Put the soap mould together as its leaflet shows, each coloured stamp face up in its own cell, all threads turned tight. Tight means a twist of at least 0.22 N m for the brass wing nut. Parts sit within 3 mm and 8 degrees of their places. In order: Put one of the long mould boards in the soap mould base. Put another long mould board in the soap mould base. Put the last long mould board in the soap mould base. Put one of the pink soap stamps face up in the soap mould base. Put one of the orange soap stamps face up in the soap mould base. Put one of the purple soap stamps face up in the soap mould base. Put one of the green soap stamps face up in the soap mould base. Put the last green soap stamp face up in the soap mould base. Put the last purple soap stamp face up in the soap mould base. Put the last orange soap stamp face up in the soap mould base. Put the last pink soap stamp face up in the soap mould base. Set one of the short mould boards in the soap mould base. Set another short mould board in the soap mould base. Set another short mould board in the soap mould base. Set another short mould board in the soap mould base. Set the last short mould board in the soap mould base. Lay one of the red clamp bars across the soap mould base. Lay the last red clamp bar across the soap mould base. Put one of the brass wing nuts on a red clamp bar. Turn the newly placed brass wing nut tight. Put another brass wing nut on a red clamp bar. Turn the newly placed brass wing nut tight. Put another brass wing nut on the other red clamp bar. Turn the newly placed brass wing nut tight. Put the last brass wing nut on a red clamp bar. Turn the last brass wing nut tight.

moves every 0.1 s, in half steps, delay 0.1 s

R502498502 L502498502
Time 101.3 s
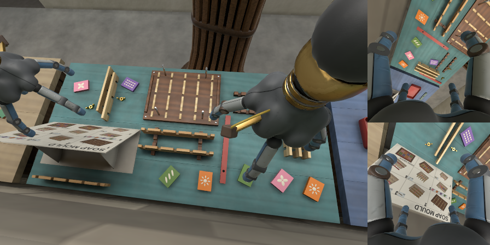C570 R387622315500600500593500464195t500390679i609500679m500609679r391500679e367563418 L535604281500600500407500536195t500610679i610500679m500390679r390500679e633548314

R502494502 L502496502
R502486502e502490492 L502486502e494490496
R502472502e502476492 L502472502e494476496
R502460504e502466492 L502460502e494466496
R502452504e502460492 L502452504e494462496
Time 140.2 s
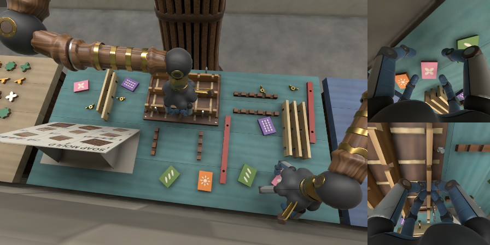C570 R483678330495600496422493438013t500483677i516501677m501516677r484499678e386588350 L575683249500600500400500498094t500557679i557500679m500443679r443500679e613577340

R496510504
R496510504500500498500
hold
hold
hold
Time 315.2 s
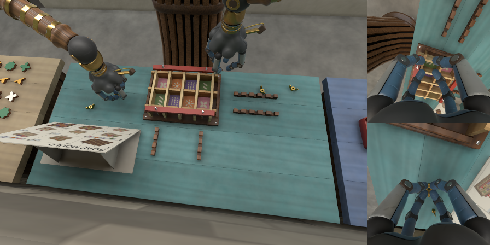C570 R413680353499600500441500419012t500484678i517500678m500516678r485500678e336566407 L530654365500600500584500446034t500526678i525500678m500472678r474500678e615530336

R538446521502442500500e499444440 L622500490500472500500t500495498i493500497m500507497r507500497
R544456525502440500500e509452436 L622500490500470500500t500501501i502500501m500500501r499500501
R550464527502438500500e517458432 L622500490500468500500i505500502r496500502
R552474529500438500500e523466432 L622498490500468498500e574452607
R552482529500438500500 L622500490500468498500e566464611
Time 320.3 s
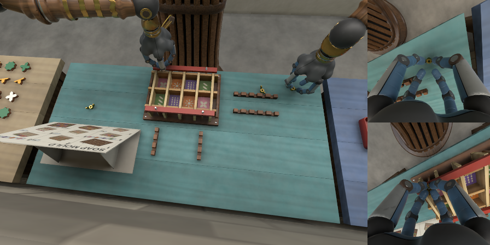C570 R464669380501600501510500400012t500484678i517499678m502516678r486500678e362576376 L612684356500600500598500522032t500526679i526500679m500475679r475500678e659534405

R498502502498600502500
R498500502498600502500e511574598
R498500502500600500500
R498502500500596500500t501507496i489502494m496490495
R498500500498562502500
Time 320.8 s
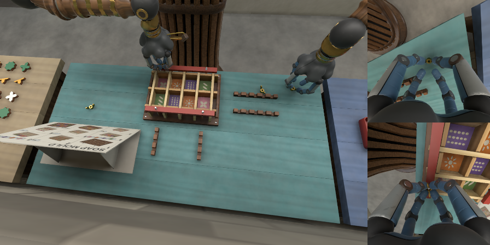C570 R464669380501600501423501436012t500484678i517499678m501515678r485500678e362597404 L612684356500600500598500522032t500526679i526500679m500475679r475500678e659534404

hold
hold
hold
R498500502500500500500
hold
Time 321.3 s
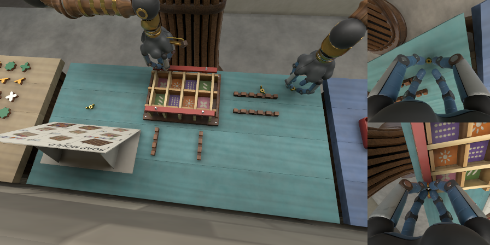C570 R464669380500600500413500451012t500484678i516499678m500515678r485499679e365602412 L612684356500600500598500522032t500526679i526500679m500475679r475500678e659534404

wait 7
Rt500504498i495501497m499495497r506500497
Rt500499500i499500500m500499500r501500500
Ri501500500m500501500r499500500
Rt500498500i501500500m500502500r498500500
Rt500498500i502500500m500502500r498500500
Rt500498500i503500500m500503500r497500500
Rt500492500i509501500m500509500r490500500
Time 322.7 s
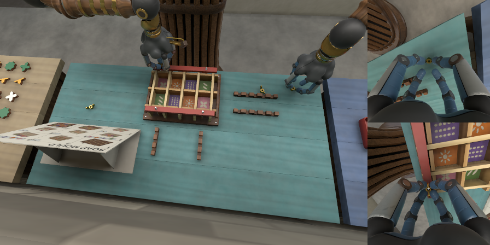C570 R464669380500600500413500451017t500481679i519499678m500518679r482499679e365602412 L612684356500600500598500522032t500526679i526500679m500475679r475500678e659534404

Rt500487500i514501500m500515500r485501500
Rt500483500i518501500m500519500r482501500
Rt500487500i514500501m500516501r485501500
Rt500492500i509500501
hold
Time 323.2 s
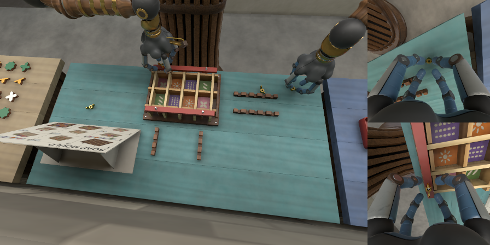C570 R464669380500600500413500451055t500462679i537500679m500537679r463500679e365602412 L612684356500600500598500522032t500526679i526500679m500475679r475500678e659534404

Ri502500500
hold
R496496492500492500500
R490492470498476500500
R483492452498466500500
R481496442500466500500
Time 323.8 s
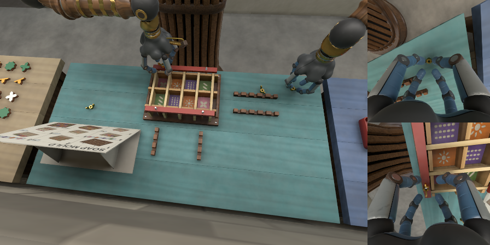C570 R463668377500600500417500444060t500460679i540500679m500540679r460500679e364600409 L612684357500600500598500522032t500526679i526500679m500475679r475500678e659534404

R473498448500466500500
R460498469500464500500
R456498497500464500500t500503499
R462500527500466500500t500504499
R483500542498466500500
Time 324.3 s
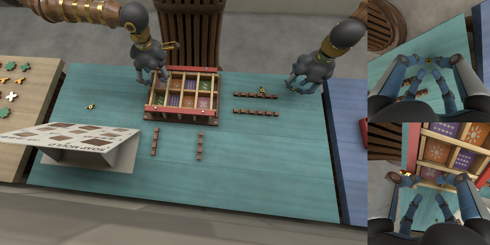C570 R456667367500600500441500419061t500459679i540500679m500540679r460500679e357590400 L612684356500600500598500522032t500526679i526500679m500475679r475500678e659534404

R513500550500464500500
R541500541500464500500e523496454
R560502521500464500500t500497501
R564502495502464500500t500496501
R556500467502466500500t500496502
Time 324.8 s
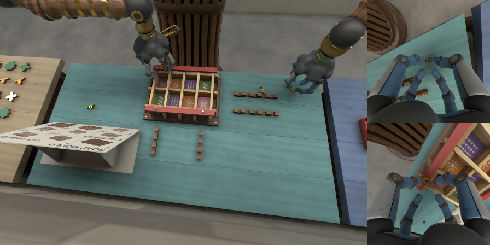C570 R461668376499600499472499404057t500464678i540500679m500540679r460500679e359586391 L612684357500600500598500522032t500526679i526500679m500475679r475500678e659534404

R533498452500466498500t500498501
R503498448500466498500
R477500460498466498500
R458500481498466498500t500503499
R454498509500464500500t500503499e466450487
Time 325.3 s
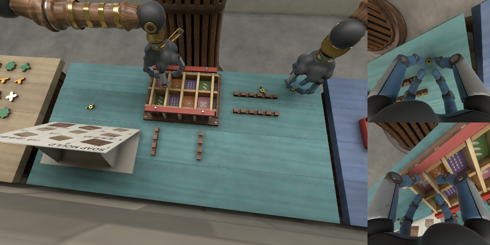C570 R468668365500600500506500400063t500457680i540500679m500540679r460500679e366581377 L612684356500600500598500522032t500526679i526500679m500475679r475500678e659534404

R465500537500464500500t500502499e474456486
R489500554500464500500
R517500560500464500500
R543500549500466500500t500497501
R560500529500466500500
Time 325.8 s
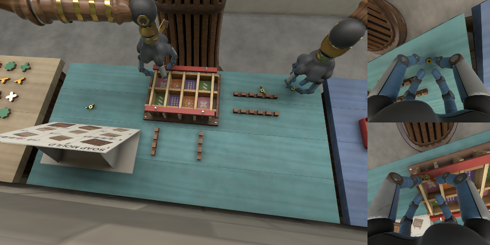C570 R463668374500600500540500409057t500463678i540500679m500540679r460500679e363573372 L611684356500600500598500522032t500526679i526500679m500475679r475500678e659534405

R562500501500464500500t500497501
R550500475500464500500
R525498460500466500500
R497498458500466498500t500503499e509454464
R472500470500466498500t500504499
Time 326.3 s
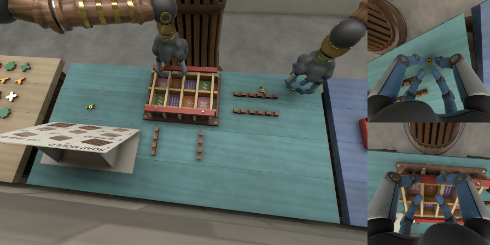C570 R477668372499600500569500428063t500457680i540500679m500540679r460500679e378572360 L612684356500600500598500522032t500526679i526500679m500475679r475500678e659534404

R452500493500466500500
R450500521500464500500
R461500549500464500500
R485500564500466500500
R515500568500466500500t500497501
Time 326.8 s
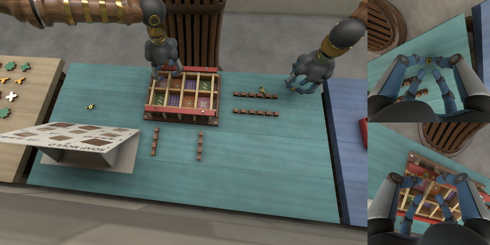C570 R468668373500600499589500455057t500463678i540500679m500540679r460500679e373560356 L611684356500600500598500522032t500526679i526500679m500475679r475500678e659534405

R539500553500464500500
R552500531502464500500t500498500e575502459
R552500503502466500500
R540500477500466500500t500502499
R513498464500466500500t500504499
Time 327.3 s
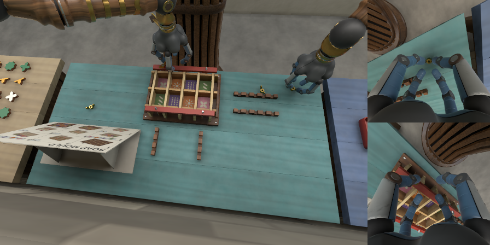C570 R478668383500600500599500488064t500457680i540500679m500540679r460500679e388561347 L612684356500600500598500522032t500526679i526500679m500475679r475500678e659534404

R483498460500466500500t500504499
R460500475500464498500t500502500
R442500497500464498500
R440500525500464500500e480458494
R453500551500466500500t500497501e498476494
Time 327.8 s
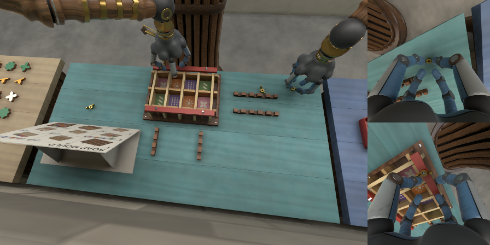C570 R474668377500600500597500523057t500464678i540500679m500540679r460500679e389548342 L612684356500600500598500522032t500526679i526500679m500475679r475500678e659534405

R467500540500474500500t500496501
R470500500500488502500
R478500478
R488502484
R496500496t500501500
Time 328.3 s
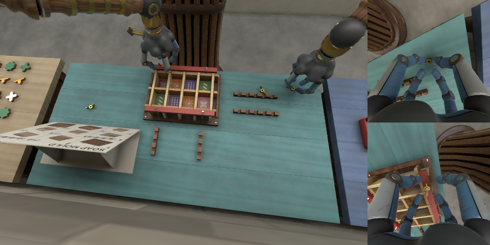C570 R464669381500600500591501541061t500460679i540500679m500540679r460500679e387542341 L612684357500600500598500522032t500526679i526500679m500475679r475500678e659534405

hold
hold
hold
R500500504500496498500t500503500i497500500m500497500r502500500
R500500506500492498500t500505500i495500500m500494500r505500500
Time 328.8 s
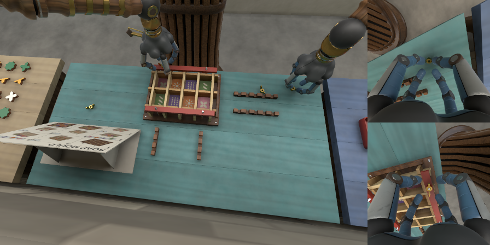C570 R464669380499600500591501541060t500461679i540500679m500540679r460500679e386542341 L612684356500600500598500522032t500526679i526500679m500475679r475500678e659534405

Rt500505500i495500500
R498500502500498500500t500505500i495500500m500494500r505500500
Rt500505500i495500500m500494500r505500500
Rt500505500i495500500m500494500r505500500
Rt500505500i495500500m500494500r505500500
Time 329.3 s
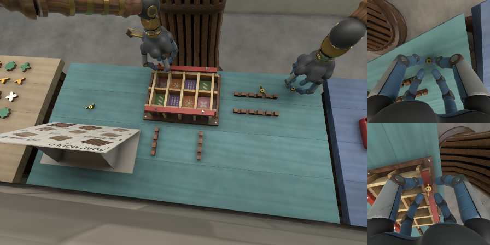C570 R464669380500600500590500544045t500468679i533500679m500533679r466500679e387541341 L612684356500600500598500522032t500526679i526500679m500475679r475500678e659534405

Rt500505500i495500500m500494500r505500500
Rt500505500i495500500m500494500r505500500
Rt500505500i495500500m500494500r505500500
Rt500505500i494500500m500494500r505500500
R498500502500506500500t500505500i494500500m500494499r505500500
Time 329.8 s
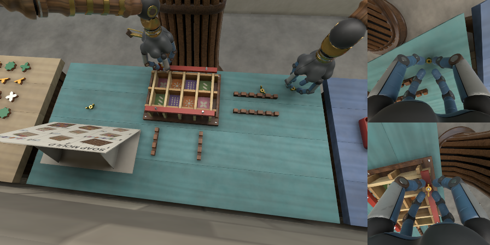C570 R464669380500600500590500544029t500476679i526500679m500524680r473500679e387541341 L612684356500600500598500522032t500526679i526500679m500475679r475500678e659534405

R498500502500540500500t500505500i494500500m500493499r505500500
R498500504500576500500t500505500i494500500m500494500r506500500
R496500504500590500500t500505500i494500500m500495500r506500500e437572561
R498500504500592500500t500500499i494500499m499500499r506500499
R500500504498592500500t500499499i493500499r506500499
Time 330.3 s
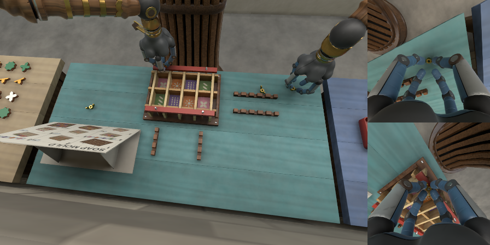C570 R464669380500600501600500498016t500482680i518500680m501517680r481500679e376552350 L611684356500600500598500522032t500526679i526500679m500475679r475500678e659534405

R500500504498592500500i494500499r506500499e453576577
R498500502500594500500t500505498i496500497m499493497r503500498
R498500502500594500500t500510496i491500494m499487495r508500495
R498500504498592500500t500513494i485500490m498482491r514499491
R500500504498592500500e485574586
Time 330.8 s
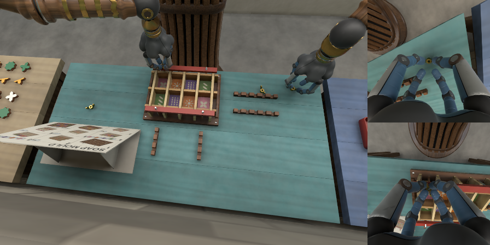C570 R464669380500600501560501420016t500482679i515500679m502517679r485501678e363574373 L612684356500600500598500522032t500526679i526500679m500475679r475500678e659534405

R500500502498592500500t500508496i490500495m497488494r506499497
R500500502500592500500t500506497i493500497m496491496r501500500
R500502502500594500500
R500502502498588500500
R502502502498554500500
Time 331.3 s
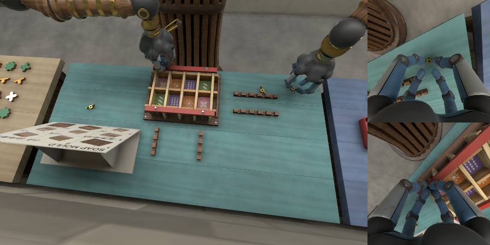C570 R464669381501600501476501403016t500481680i516499679m507517680r491500675e361593399 L611684356500600500598500522032t500526679i526500679m500475679r475500678e659534404

R502502500500520500500
hold
hold
R502502498498502500500
hold
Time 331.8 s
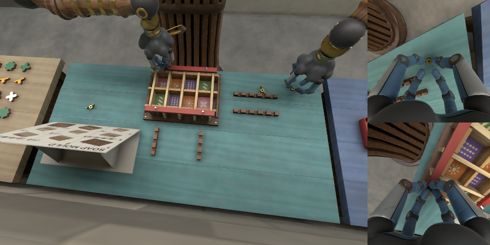C570 R464669381500600501454501411016t500481680i517498680m510517680r491500675e363598406 L611684356500600500598500522032t500526679i526500679m500475679r475500678e659534404

R498500502500500500500
hold
hold
hold
R498500502500500500500
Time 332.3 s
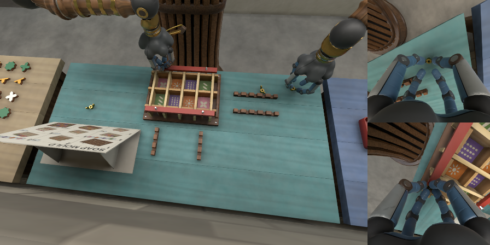C570 R464669381500600501456501410016t500481680i517498680m509517680r491500675e362597405 L612684356500600500598500522032t500526679i526500679m500475679r475500678e659534404

hold
hold
hold
R498500502500500500500i490502495m494490495 L498500502
R500500500498492500500t500506497i492502496m493492496r498500501 L498506502
R502502500498478500500t500501498i498502497m493498497r493500502 L500516502498498500500
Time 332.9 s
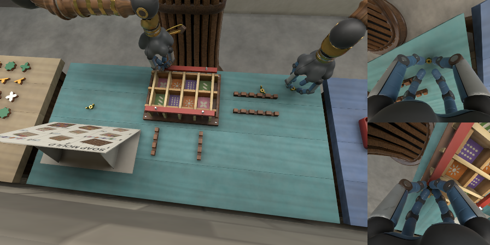C570 R464669381500600500457501410016t500481680i517498680m509517680r491500675e362597405 L612684356500600500598500522032t500526679i526500679m500475679r475500678e659534404

R502500500500470500500t500496499i505501499m493505499r487500503 L500526502e496532512
R500498500500468500500t500495500i507501500m493507500r486500504 L500530502e494538512
R500494500500470500500t500495500i508501500m495507500 L500524502e494530506
R498490502500474500500t500496500i504500500m495506500 L498516504e496520504
R498492504500484500500t500499500m497502500 Le498510502
